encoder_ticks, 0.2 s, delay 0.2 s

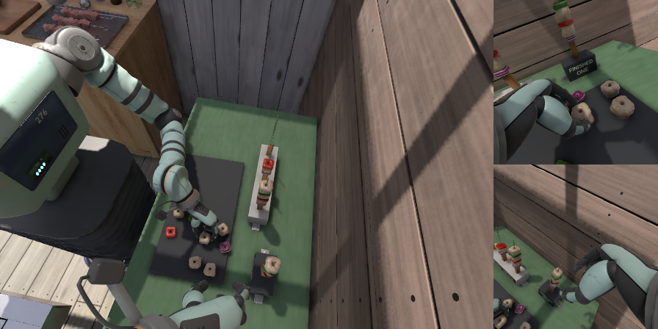R joints 93 80 -59 98 -97 74 -160, 545 -211 373, -8 41 -91, 98 18 0, 19, tips 13 17 104, 13 62 105, 5 36 62. L joints 41 14 -48 106 37 -91 104, 458 -77 47, 0 -46 -89, -100 -1 0, 13, tips 13 -21 104, 14 -57 105, 6 -37 57. Torso joints 235. Base. Camera 566 -229 751, -4 51 -86, 98 17 6
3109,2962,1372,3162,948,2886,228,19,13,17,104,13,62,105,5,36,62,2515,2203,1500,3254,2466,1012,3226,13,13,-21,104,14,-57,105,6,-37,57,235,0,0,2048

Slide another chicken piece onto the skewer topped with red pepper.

3110,2962,1372,3162,948,2887,229,19,13,17,104,13,61,105,5,36,61,2557,2248,1617,3340,2637,874,3217,1,15,-41,98,16,-38,98,6,-37,55,235,0,0,2048
